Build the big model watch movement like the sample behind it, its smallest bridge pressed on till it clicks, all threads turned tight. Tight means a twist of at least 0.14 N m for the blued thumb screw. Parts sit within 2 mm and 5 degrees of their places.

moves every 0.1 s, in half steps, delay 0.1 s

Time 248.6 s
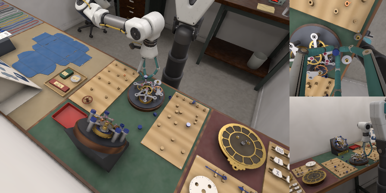C552 R513653404500600501568500573018t500481700i509505699m486508699e441591452

R504492495500510500500t500507498i494496497m506496498
R503488490499514498500t500515495i484491493m516491494
R503488490499506498500t500522492i474485487m525485489
R504490492497498500500t500522492i472483485m525484488
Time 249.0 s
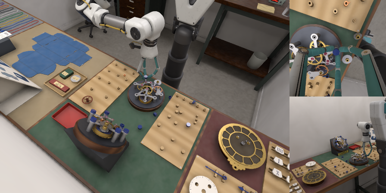C552 R513652404500600501571499571015t500483699i509505700m489508699e441591452

R505490494498506501500t500521492i472482484m523483488
R505490494498522501500
R505490494498534501500i472482484m522482488
R504490495497540500500
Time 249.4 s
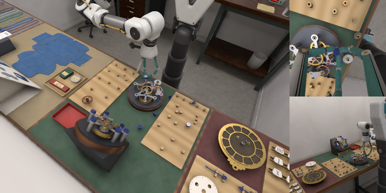C552 R513652404500600501573499568013t500484699i508505700m490509699e442592452

R504490495497542500500i472484485
R504490495498544501500i471485485m520481489
R504490495498544501500
R502492496498544501500i469487484m517479489
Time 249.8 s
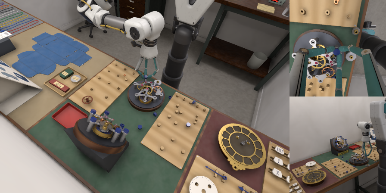C552 R514652403500600501586500551013t500484699i510503700m493510698e443594454

R502492496498544501500e499502511
R504492495498544501500i467488484m516476489e491490502
R502490493500544500500e487484500
R502490493499544498500t501519493i467490484m514474489e490488503
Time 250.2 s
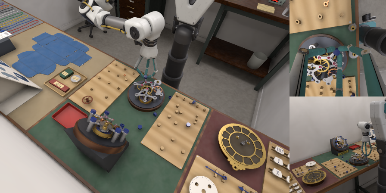C552 R513652404500600501595500530012t500485698i510502699m494511698e444595454

R502490493499546498500e493496508
R502492493497542500500t501519493i467493484m513472489
R501492492498534501500t501519493m513471488
R500490490498526501500t501519493i468495485m512470488
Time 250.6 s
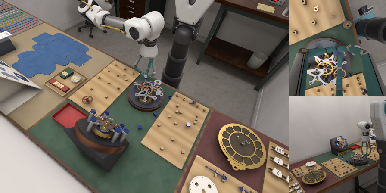C552 R514652404501600501600499507011t500486698i508500699m494511698e443595454

R500490490498520501500t501519493m511469488
R500490487498518501500
R500492487496516501500t501518494i470497486m511468488
R500492487496518501500
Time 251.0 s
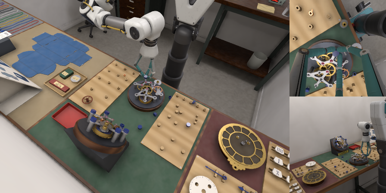C552 R514652404500600502600500495009t500486698i506500698m494511698e444596455

R499492488496526501500t501518493i469499486
R497490487498534501500t501512496i482495492m510482493
R497490487498538501500t500503500i495500499m502495499
R497492487498534501500t500499500i501501500m499500500
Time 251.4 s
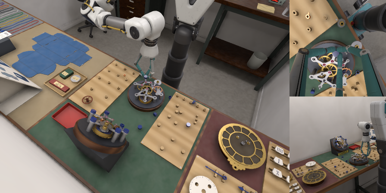C552 R514652404501600501599500484008t500486698i506499698m496511698e445597456

Rt500498500i500502500m496500501
Rt500498499i499502499m494499500
R499496496498506501500t500498500i498502499m495499500
Rt500497500i497503499m496499500
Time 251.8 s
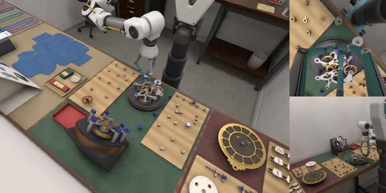C552 R514651403500600501595500470017t500483698i513499700m494513698e446598456

R502496499t500498500i496503498m497500500
Rt500501500i495503498
R503498500498488501500t500503500i494502498
R502496499498454501500t500503500i494500498m501500500
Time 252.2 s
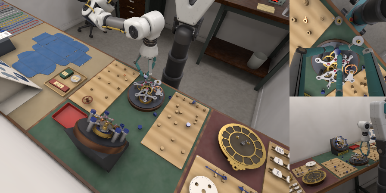C552 R513651403500600500595500469020t500481698i514503699m490513698e446598456

R502496499498416501500t500502500i494500498m501500500
R502494499500390500500i494499498
R502496499500378500500i493497497
R502496499500372500500
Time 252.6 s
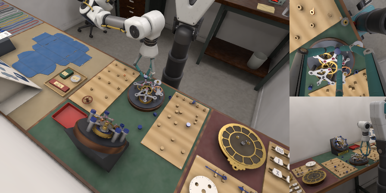C552 R513651403500600500600500502018t500484698i513506699m490513698e444595454

R502498499500380500500t500497501i499501500m497494502
R502500499500404500500i501500500m498494501
R502500499500434500500i502499501m500494501
Ri501498500m504497500e487480500
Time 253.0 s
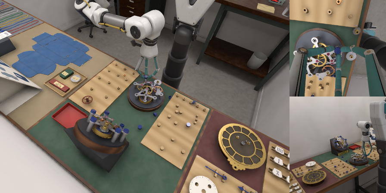C552 R513651403500600500579500561020t500481699i512509699m488508699e440590451

Rt500502499i498498499m502498499
R503500500500494500500t500509497i488493495m511493495
Rt500516495i480488492m519489491
Rt500517494i476486489m523487489
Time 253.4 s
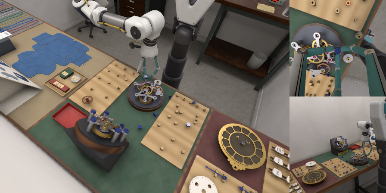C552 R514651403500600500569500572017t500484698i513508699m488506699e439588450

Rt500514495
R501498502500504500500t500516494i475484488m525486488
R501496502500516500500i474484488m526485488
R501496502500528500500
R501498502500538500500
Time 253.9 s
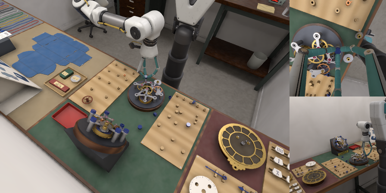C552 R513651403500600500570500571014t500487697i512508699m490506699e439588450

R501498502501542502500
R501498502501544502500
R501498502501544502500i471487487
R501498502500544500500i471488487m523482488
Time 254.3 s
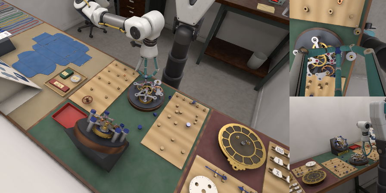C552 R514651402500600500583500555014t500486697i513506699m491508699e440590451

R501498502500544500500i470489487m522480488
R501498502500542500500
R501498502500540500500i469492487m521478488
R502498503500534500500i468493487m520476487
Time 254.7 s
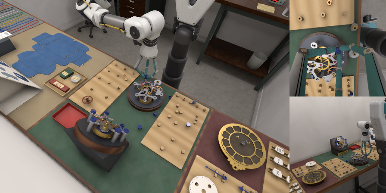C552 R513651402500600500594500535014t500487697i514504699m492510699e441592453

R502498503500526500500t500514496i467494487m520475487
R503500500500520500500t500512496i473489488m523481487
R501502502500516500500t500512496i476489490m521485490
R500504500501514502500i478489490m522486490
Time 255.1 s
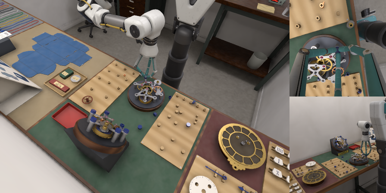C552 R514650403500600500598500520008t500489697i510503697m492506697e442593453

R500504500501514502500t500514495i476489490m522485489
R500504500501514502500
R500504500498516501500
R500504500498516501500
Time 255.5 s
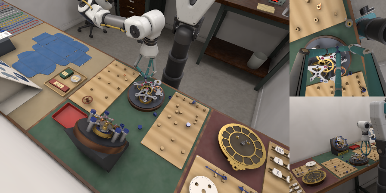C552 R514650403500600500599500512008t500489697i511503697m493507697e443594453

R501504502498516501500
R500504500500514500500
R500504503500514500500
R500504503500514500500
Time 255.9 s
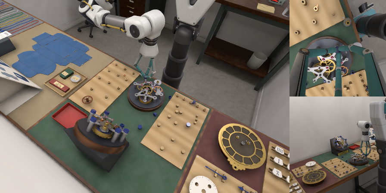C552 R514650402500600500600500504008t500489697i511502697m494507697e443595454

R500504503501514502500
R501504502501516502500
R501504502501516502500
R501504502498516501500
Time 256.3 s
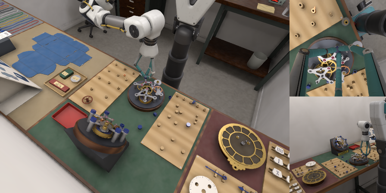C552 R514650402500600500600500496008t500489696i511502697m494508698e444596454

R501504502498518501500
R501504502498524501500
R501504502500530500500t500513495i476491490m519484490
R501504502500528500500t500506498i484496494m510489494
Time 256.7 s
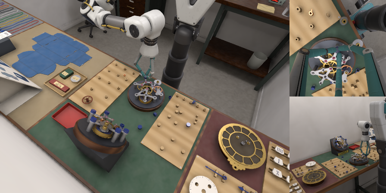C552 R514650402500600500599500487009t500489696i512501697m495508697e445597455

R501504502500522500500t500497502i497504500m497497500
R501504502500516500500t500491503i504508502m489501502
R501504502500512500500t500490503i506510502m487501502
R501506502501510502500t500488504i507510503m487502503
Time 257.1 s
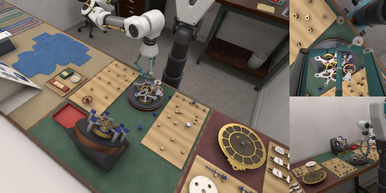C552 R513650402500600500597500474009t500489697i512502697m493508697e445598456

R501506502501510502500t500487504i503504501m496501501e496496505
Rt500486504i501500500
R500506503t500485505i499498500m502500500
Rt500484505
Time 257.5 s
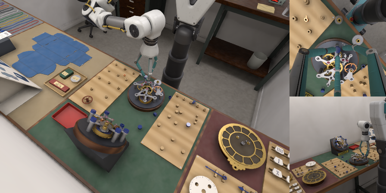C552 R514650402500600500595500469023t500488697i518511700m482510700e446598455

R498506504500500500500t500483505i499499500
Rt500499500
Rt500507498
Rt500509498
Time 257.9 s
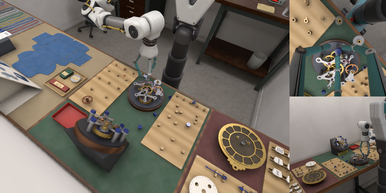C552 R513651403500600500595500468032t500472702i517510700m483510700e445598456

hold
R504498499t500502499
R506498498
hold
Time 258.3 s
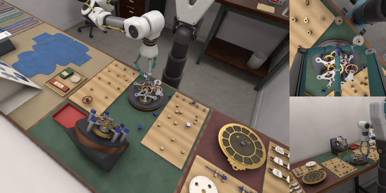C552 R513651403500600500595500468026t500480700i517510700m483510700e445598456

hold
hold
hold
R502498503500462500500
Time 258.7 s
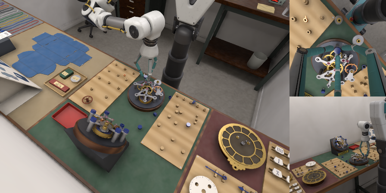C552 R514651402500600500595500468026t500480699i517510700m483510700e446598456

R502498503500422500500
R501496502500390500500
R503496500500378500500
R503498500500372500500
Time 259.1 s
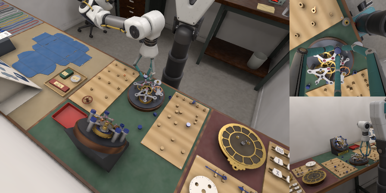C552 R513651402500600500600500507026t500480699i517510700m483510700e444595454

R503500500500376500500t500502500i497498500m503498500
R501500502500400500500t500505500i495497500m505497500
R503500500500430500500i495497500m505497500
R503500500500460500500t500505500i495497499m505497499
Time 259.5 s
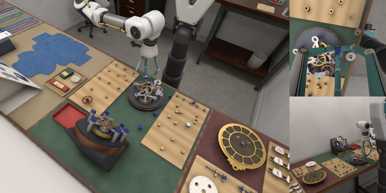C552 R513651403500600500577500564019t500484699i514508700m487508700e440589451

Rt500499500i499499499m506497499
Rt500506497i491493496m509495496
Rt500513495i482488492m517491493
Rt500514495i481488492
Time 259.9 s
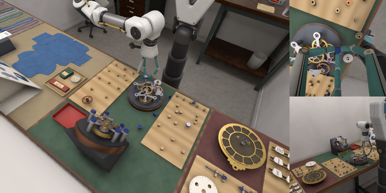C552 R514651403500600500569500573015t500486699i513508699m489506699e440588450

hold
Rm517492493
Ri483487493
R501498502
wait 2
R501498502498514501500t500513496i482486492m518491493
R501498502498526501500t500515495i480485491m521490491
R501496502500536500500t500517494i477483489m523488489
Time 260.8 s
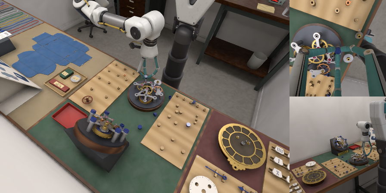C552 R513651403500600500571500571014t500486698i512508699m489506699e440588451

R501498502500540500500t500519493i474482487m526486488
R501498502500542500500t500521492i472482486m526485487e500504510
R500498503501544502500i471483486
R500496503501544502500i471485487m524483488
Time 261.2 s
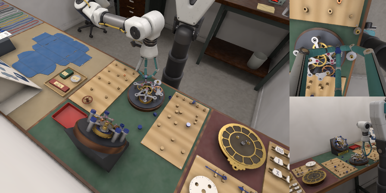C552 R514651402500600500584500554014t500487698i514506699m492508699e440590452

R500496503501544502500i470486487m523482488
R500496503500544500500
R501498502500542500500i469487486m522480487
R502498503500536500500t500520493i468488486m521478487
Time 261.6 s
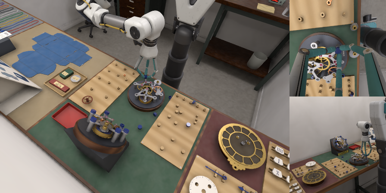C552 R513651402500600500594500533014t500487698i514504699m493510699e441591452

R502498503500528500500i467490486m520476487
R502496503500520500500
R502496503500518500500t501520493i467493487m519475488
R502496503500516500500t501520493i466494487m518474488
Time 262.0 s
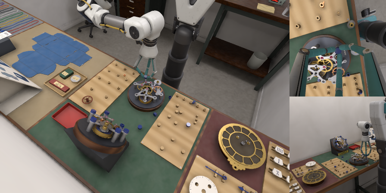C552 R513651402500600500598500519014t500487698i514503699m493510699e442593454

R502498503501516502500i466495486m518472487
R503498500498514501500
R502498499498514501500t501520492i468497487m519470486
R502496499498516501500
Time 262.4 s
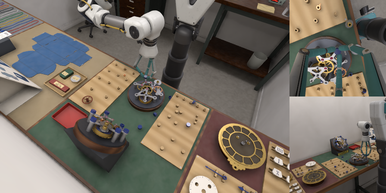C552 R513651403500600500599500512013t500487698i512502699m492511699e443594454

R502496499500516500500t501520493i467499488m518468486
R503496498500516500500
R503498498500516500500t501520493i466500487m517466485
R503498498500524500500
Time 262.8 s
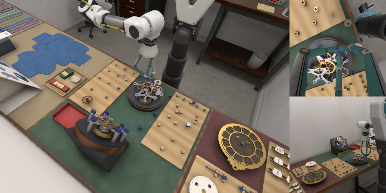C552 R513651403500600500600500504014t500487698i512502699m490509699e443594455

R503498500500500500500t501520493i465501487
Rt501519493i464502486
Rt501520493i466498487
Rt500520492i494480494m527497490
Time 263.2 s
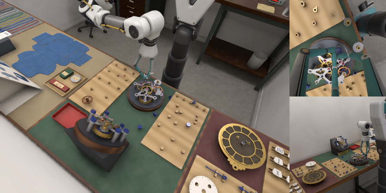C552 R513651402500600500600500502016t500489698i483507689m492489694e443595455

Rt500520493i505484500m525502492
R506498501500500500500i503485499m525501492
Rt500519493
Ri497486496
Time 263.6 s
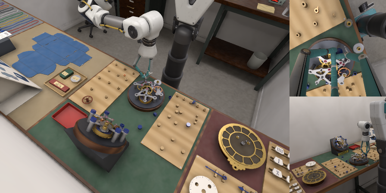C552 R512651403500600500600500502011t500492697i486504691m493490695e443595455

Rm524501491
hold
Rt500514494i497492497m517497493
Rt500503498i509500502m504504499
Rt500490501i523508506m489513503
Rt500486502i528510507m484516504
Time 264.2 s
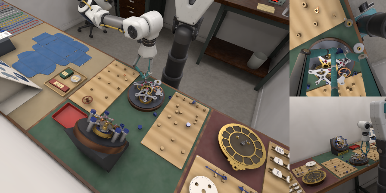C552 R512651402500600500600500502011t500491697i488504692m491491695e443595455

Ri528510508m486514504
Rt500495501i530509508m497512502
Ri529508509
Rt500501500i530507508m504504500
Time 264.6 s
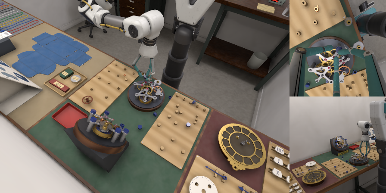C552 R513650402500600499600500502023t500478699i504507694m479509699e443594454

Ri529507508m502500500
Ri529508508
Rt500501500i528508508
Ri528509508
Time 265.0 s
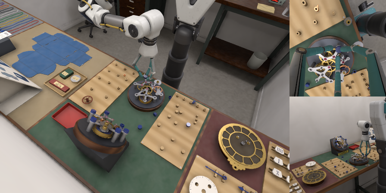C552 R513650402500600500600500502031t500479699i521510700m482511699e443594455

Ri494499499m501499500
Rt500501501i482495497
Ri481495496
R506498501500498500500i490497498
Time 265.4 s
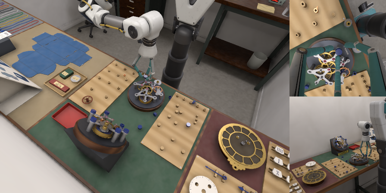C552 R512651403500600500600500502031t500480699i524512701m483510699e443594455

hold
hold
Ri499500500
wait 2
R508496501
R514494502500494500500
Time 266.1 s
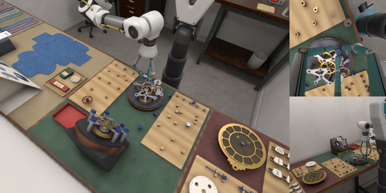C552 R513651403500600500600500503026t500481700i517510700m483510699e443595455

R514494502501462502500
R511496501501424502500
R506496501500392500500
R503498500500382500500t500501500i497498500m502499500
